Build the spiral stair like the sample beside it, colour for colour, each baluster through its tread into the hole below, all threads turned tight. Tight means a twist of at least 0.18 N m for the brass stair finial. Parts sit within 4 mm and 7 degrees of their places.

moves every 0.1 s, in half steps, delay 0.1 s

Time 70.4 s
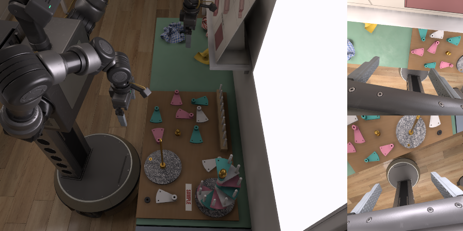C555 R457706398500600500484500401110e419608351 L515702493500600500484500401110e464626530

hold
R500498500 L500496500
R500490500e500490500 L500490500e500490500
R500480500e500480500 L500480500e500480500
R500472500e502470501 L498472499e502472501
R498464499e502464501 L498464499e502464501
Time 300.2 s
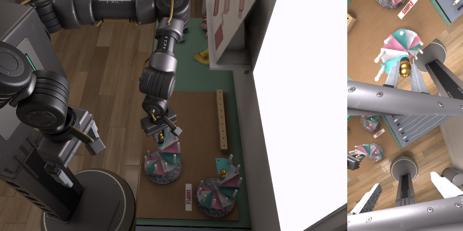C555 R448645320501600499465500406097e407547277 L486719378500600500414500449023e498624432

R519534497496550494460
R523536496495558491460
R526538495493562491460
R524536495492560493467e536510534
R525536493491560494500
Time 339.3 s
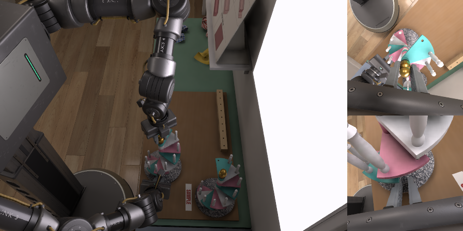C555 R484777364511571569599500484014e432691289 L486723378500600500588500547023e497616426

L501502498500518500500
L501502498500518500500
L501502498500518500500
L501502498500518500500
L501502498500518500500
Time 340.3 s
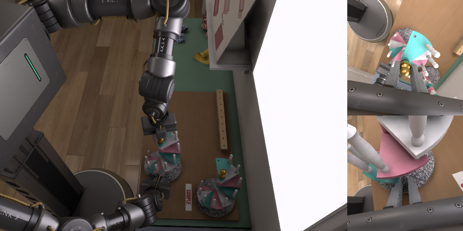C555 R484777364511571569599500484014e432691289 L486723378500600500599500517023e497615425

L501502498500516500500
L501502498500516500500
L501502498500516500500
L501502498500516500500
L501502498500514500500
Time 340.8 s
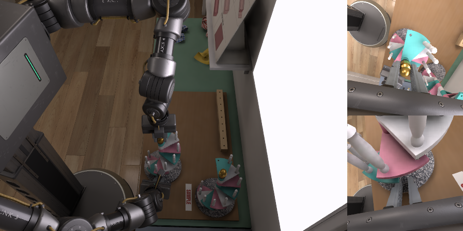C555 R484777364511571569599500484014e432691289 L486723378500600500600500501023e497616426

L501502498500510500500
hold
hold
L501502498500504500500
L500502500500510500500
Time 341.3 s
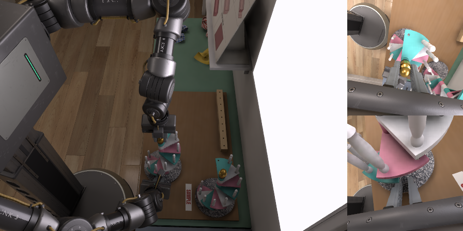C555 R484777364511571569599500484014e432691289 L486723378500600500600500496023e497616426

L500502500500514500500
L500502500500514500500
L501502498500512500500
L501502498500512500500
L500502500500512500500
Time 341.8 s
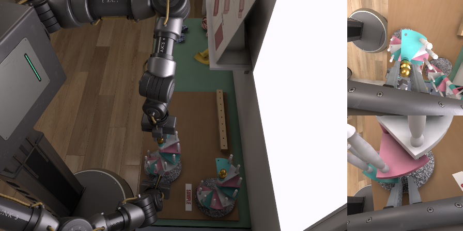C555 R484777364511571569599500484014e432691289 L486723378500600500599500484023e497616425

L500502500500512500500
L501502498500512500500
L501502498500512500500
L500502500500512500500
L500502500500512500500
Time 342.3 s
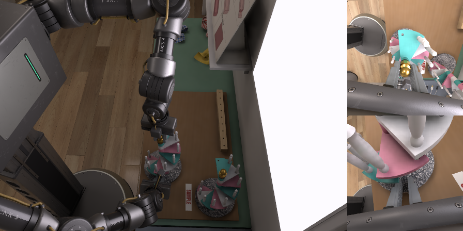C555 R484777364511571569599500484014e432691289 L486723378500600500596500473023e497615425

L500502500500512500500
L500502500500512500500
L501502498500508500500
hold
hold
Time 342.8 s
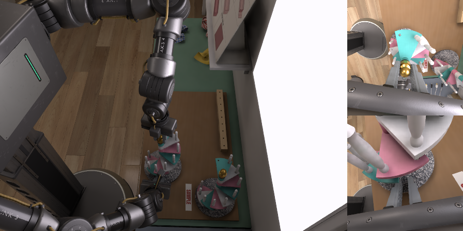C555 R484777364511571569599500484014e432691289 L486723378500600500594500465023e497615425

L500502500500514500500
L500504500500530500500
L500504500500536500500e501510503
L500502500500534500500e503520510
L500502500500534500500
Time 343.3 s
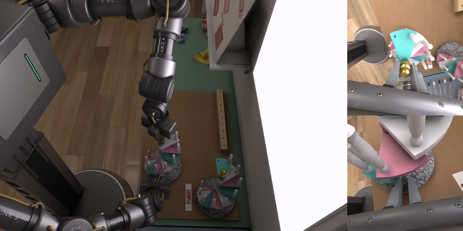C555 R484777364511571569599500484014e432691289 L486723378500600500583500444023e497616426

L500502500500532500500
R498512499 L500502500500532500500
L500502500500532500500
L500502500500530500500
L500502500500528500500
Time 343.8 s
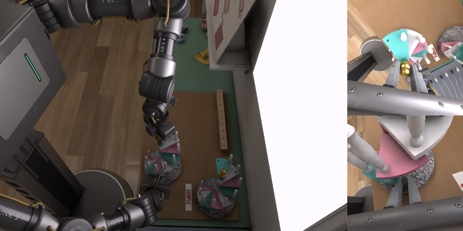C555 R484777364511571569599500484014e432691289 L486723378500600500563500423023e497616426

L500502500500528500500
L500502500500528500500
L500502500500528500500
L500502500500528500500
L500502500500526500500
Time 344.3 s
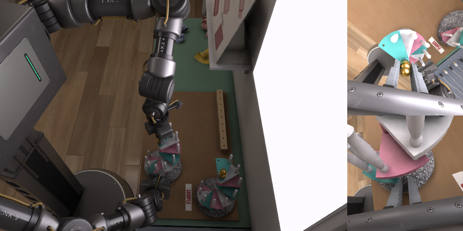C555 R484777364511571569599500484014e432691289 L486723378500600500542500409023e497615425

L500502500500524500500
L500502500500524500500
L500502500500524500500
L500502500500524500500
L500502500500520500500
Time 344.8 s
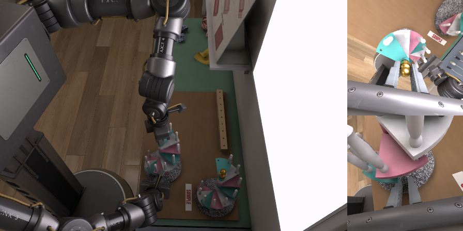C555 R484777364511571569599500484014e432691289 L486723378500600500522500402023e497615425

L500502500500514500500
hold
hold
L501502498499490502512
L501502498499476502500
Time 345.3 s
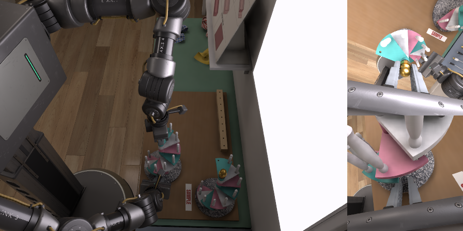C555 R484777364511571569599500484014e432691289 L486723378500600500519500402023e497615425

L501502498500454500500
R498514499 L504502500500432500500e500506500
L503502499500424500500
L502500501500426500500
L502502501500446500500
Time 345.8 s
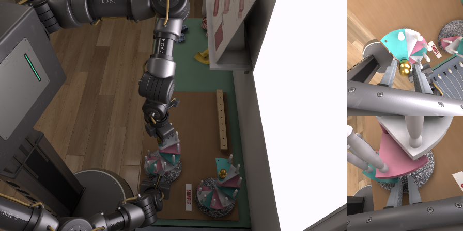C555 R484777364511571569599500484014e432691289 L486723378500600500570500429035e497617426

L502502501500468500465
L503500499500480500500
L503500499500486500500
L504502502500492500500
hold
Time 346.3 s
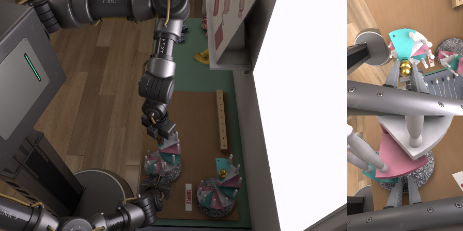C555 R484777364511571569599500484014e432691289 L486723378500600500583500444023e498618426

hold
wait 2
L502502501500512500500
L500502500500524500500
L500502500500530500500
L500502500500528500500
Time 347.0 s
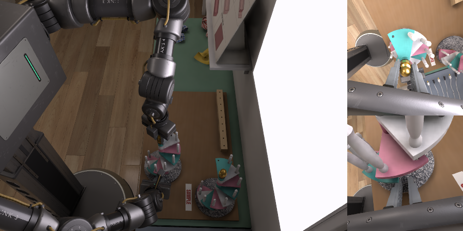C555 R484777364511571569599500484014e432691289 L486723378500600500576500435023e498617426

L501502498500526500500
L503502499500524500500
L503502499499522502500
L503502499500520500500
hold
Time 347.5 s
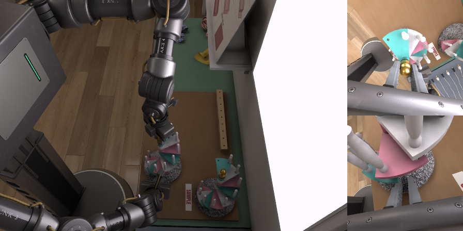C555 R484777364511571569599500484014e432691289 L486723378500600500562500421023e497617426

hold
L502502501499500502500
L500502500499496502500
L500502500500490500500
L500502500500488500500
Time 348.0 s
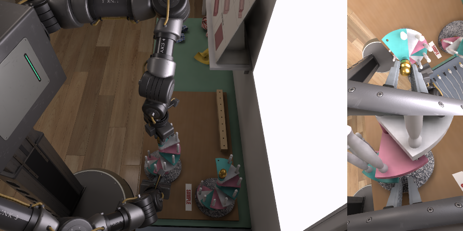C555 R484777364511571569599500484014e432691289 L486723378500600500562500421023e497617426

L502502501500488500500
L502502501500486500500
L502502501500484500500
L502502501499486502500
L502502501499486502500
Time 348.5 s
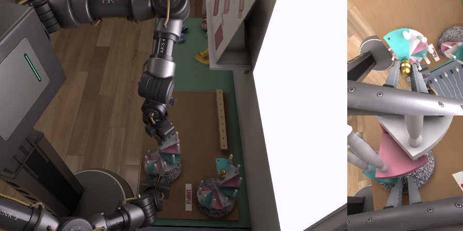C555 R484777364511571569599500484014e432691289 L486723378500600500570500428023e498617426

L502502501500486500500
L502502501502486501500
L502502501502486501500
L502502501500486500500
L502502501500486500500e500496500
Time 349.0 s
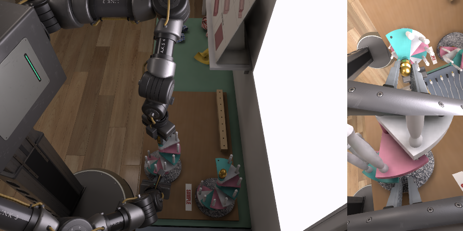C555 R484777364511571569599500484014e432691289 L486723378500600500577500436023e498618426

L502502501500486500500
L502502501500486500500
L502502501500486500500
L502502501500488500500
L502502501500488500500
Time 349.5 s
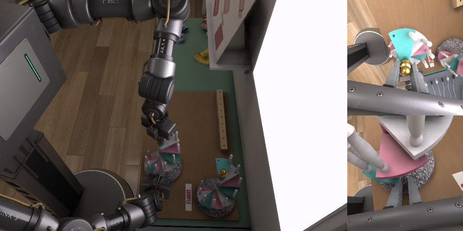C555 R484777364511571569599500484014e432691289 L486723378500600500584500446023e498618426

L502502501500488500500
L502502501500486500500
L502502501500486500500
L501502503500488500500
L499502502500488500500
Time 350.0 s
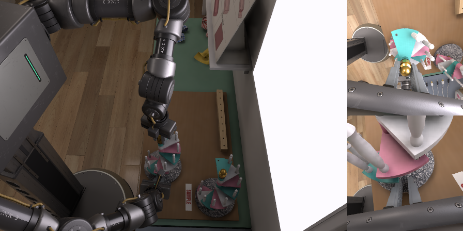C555 R484777364511571569599500484014e432691289 L486723378500600500589500455023e498618426

L499502502500488500500
L499502502500488500500
L499502502500488500500
R498512499 L499502502500488500500
L499502502500488500500
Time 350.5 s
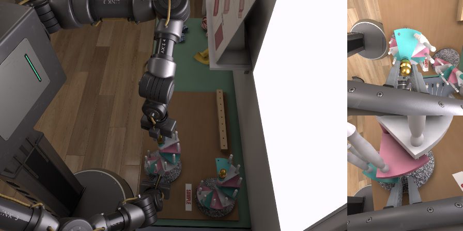C555 R484777364511571569599500484014e432691289 L486723378500600500594500465023e498619427

L499502502500488500500
L499502502500488500500
L499502502500488500500
L499502502500488500500
L499502502500488500500
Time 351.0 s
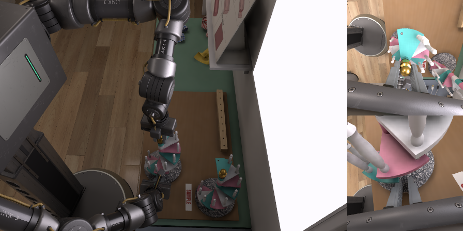C555 R484777364511571569599500484014e432691289 L486723378500600500597500476023e498619427

L499502502500488500500
L499502502500488500500
L499502502500488500500
L499502502499490502500
L499502502499490502500
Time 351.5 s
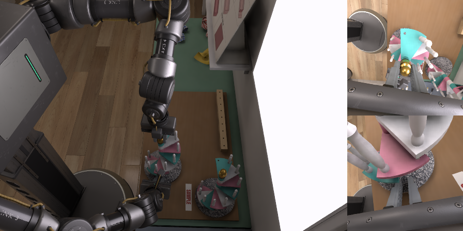C555 R484777364511571569599500484014e432691289 L486723378500600500599500487023e498620428

L499502502500488500500
R498514499 L499502502500488500500
L499502502500488500500
L499502502500488500500
L499502502500488500500
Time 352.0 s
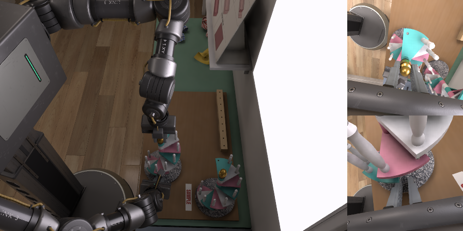C555 R484777364511571569599500484014e432691289 L486723378500600500600500498023e498621428

L499502502500488500500
L499502502500490500500
R498512499 L499502502500490500500
L499502502500490500500
L497502501500492500500
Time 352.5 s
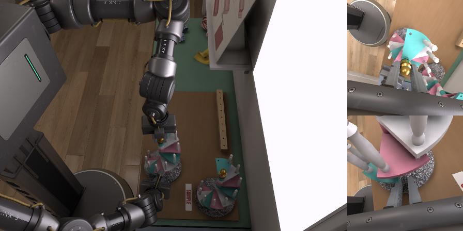C555 R484777364511571569599500484014e432691289 L486723378500600500600500508023e498621428

hold
hold
L500502500500514500500e500494496
L500504500500526500500
L500502500500530500500
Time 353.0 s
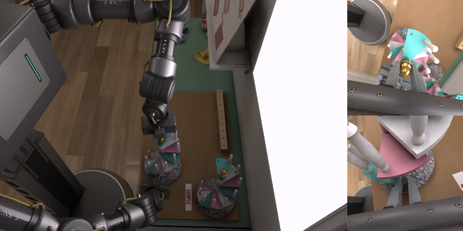C555 R484777364511571569599500484014e432691289 L486723378500600500600500504023e498620428

L500502500502530501500
R498514499 L500502500502530501500
L503502499500528500500
L503502499499528502500
L503502499499526502500
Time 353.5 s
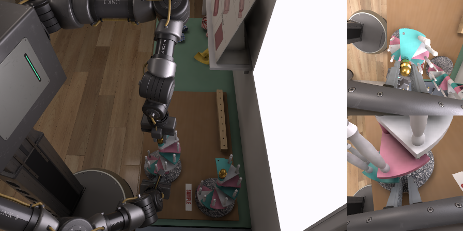C555 R484777364511571569599500484014e432691289 L486723378500600500598500478023e498619427

L503502499500526500500
L503502499500526500500
L503502499500524500500
L503502499500524500500
L503502499500524500500e499492493
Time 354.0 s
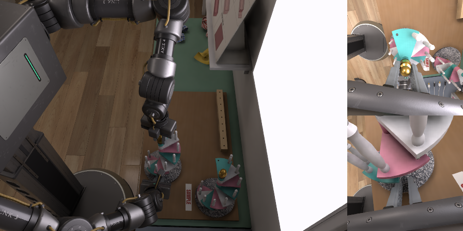C555 R484777364511571569599500484014e432691289 L486723378500600500590500456023e498619427

L503502499500522500500
L503502499500522500500
L503502499500522500500
L503502499500520500500
L503502499500520500500
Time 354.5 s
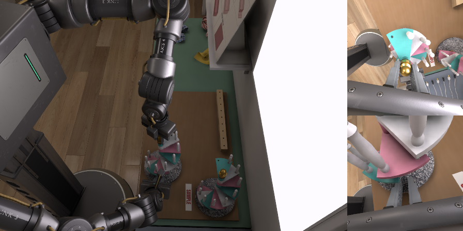C555 R484777364511571569599500484014e432691289 L486723378500600500579500439023e498617426

L503502499500520500500
L504502500500518500500
hold
hold
hold
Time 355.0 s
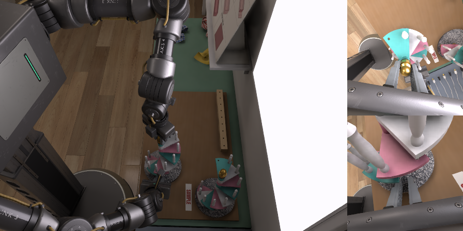C555 R484777364511571569599500484014e432691289 L486723378500600500571500430023e497617425

L503502499500510500500
L503502499500518500500
L503502499499520502500
L503502499499518502500
L503502499500512500500
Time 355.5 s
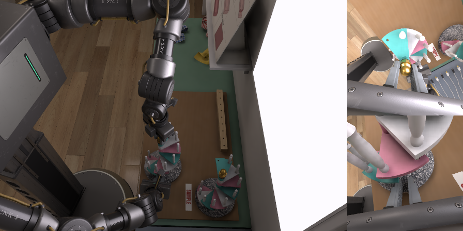C555 R484777364511571569599500484014e432691289 L486723378500600500564500423023e497617425

hold
hold
L503502499500504500512
hold
hold
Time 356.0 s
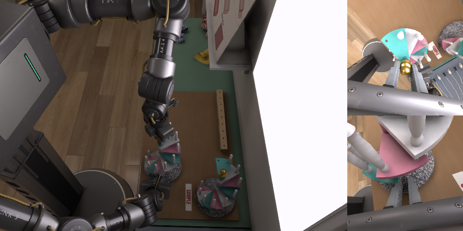C555 R484777364511571569599500484014e432691289 L486723378500600500561500421035e497617425

hold
hold
hold
R498510499 L502494501
R498500499 L502482501
R497490492497498501500 L502464501
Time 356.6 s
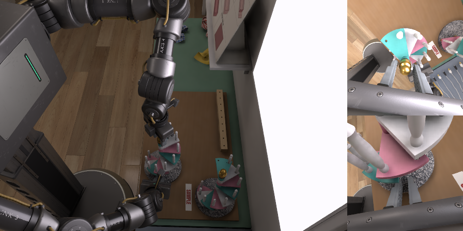C555 R484777364511572569599500484014e432691288 L486721378500600500560500420035e497615426

R496478477497492501500 L501444503
R495464459497486501500 L501434520
R495452442496480500500 L501440546e491446555
R497442434493474501500 L503454568e488456571
R502428436495470502500 L505464578e488466583
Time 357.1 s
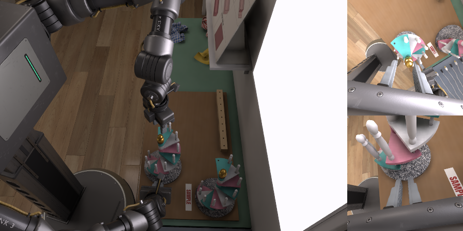C555 R483767351501574567600500499014e436683278 L486706387500600500560500420035e495603437

R505424444496470500500 L506474569e487478575
R504432454496474500500 L504482549e489486549
R503448467497480501500 L501490524
R503466476499486502500 L500496506
R502482486500492500500
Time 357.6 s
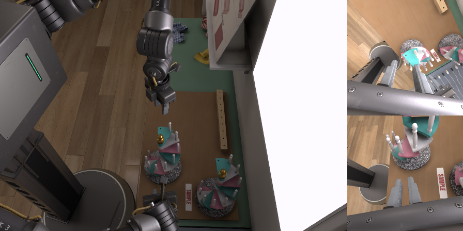C555 R484751340487576563598501519014e443668272 L487702398500600500560500420035e492599449

hold
hold
hold
hold
hold
